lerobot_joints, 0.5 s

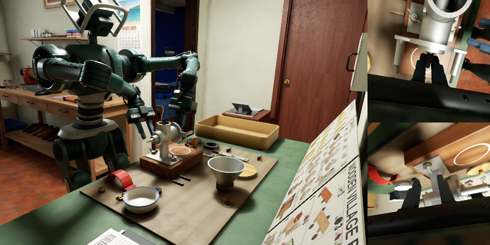R joints 90 7 -111 122 -130 104 -43, 383 -30 128, 64 -22 -73, 33 94 0, 33. L joints 98 28 -106 92 -73 62 -33, 481 42 156, -1 -31 -95, -100 4 0, 12. Torso joints 467. Base. Camera 1022 -749 450, -53 81 -27, 83 55 3
{"right_j1.pos": 90.3, "right_j2.pos": 6.7, "right_j3.pos": -111.1, "right_j4.pos": 121.7, "right_j5.pos": -130.3, "right_j6.pos": 103.7, "right_j7.pos": -42.8, "right_grip.pos": 30, "left_j1.pos": 97.9, "left_j2.pos": 27.8, "left_j3.pos": -105.9, "left_j4.pos": 92.1, "left_j5.pos": -73.3, "left_j6.pos": 62.4, "left_j7.pos": -33.1, "left_grip.pos": 11, "t1.pos": 467.3, "forward.pos": 0.0, "left.pos": 0.0, "turn_left.pos": 0.0}

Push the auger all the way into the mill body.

{"right_j1.pos": 90.4, "right_j2.pos": 6.8, "right_j3.pos": -111.1, "right_j4.pos": 121.8, "right_j5.pos": -130.4, "right_j6.pos": 103.7, "right_j7.pos": -42.9, "right_grip.pos": 30, "left_j1.pos": 97.7, "left_j2.pos": 27.1, "left_j3.pos": -105.9, "left_j4.pos": 91.8, "left_j5.pos": -73.4, "left_j6.pos": 62.3, "left_j7.pos": -32.7, "left_grip.pos": 8, "t1.pos": 467.2, "forward.pos": 0.0, "left.pos": -0.1, "turn_left.pos": 0.0}
